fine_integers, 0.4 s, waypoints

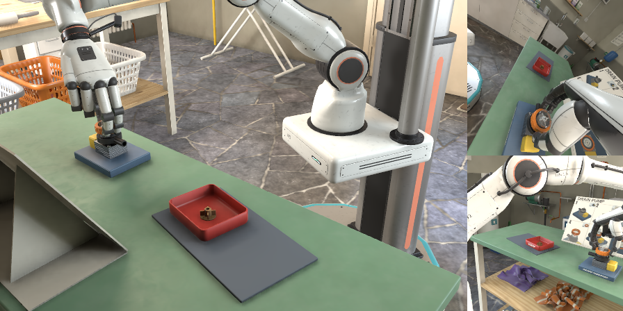R 702 -1 882, 2 0 -100, -14 99 0, 58, tips 22 26 176, 33 106 178, 9 106 178, -14 57 94, -30 56 85. Camera 798 1101 1355, -31 -82 -47, -93 36 -2
70195,-71,88176,-2147,31185,1,5844,2160,2641,17640,3345,10626,17782,891,10605,17797,-1428,5716,9400,-3017,5570,8484

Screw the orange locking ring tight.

70108,-53,88229,-2100,31284,13,5137,2160,3091,17640,3345,10276,17782,891,10156,17797,-1432,5716,9413,-2987,5533,8447
